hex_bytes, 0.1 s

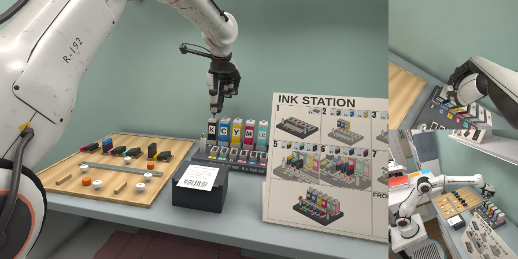R 82 184 915, -2 100 3, 27 -3 96, 13, tips 21 48 176, 34 85 178, 9 80 177, -14 61 80, -31 59 73. Base. Camera 347, 1 28 96, 100 -2 0

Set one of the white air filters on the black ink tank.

7FD801817800800800FFF800800800800800800800800800800800800800800800800800800
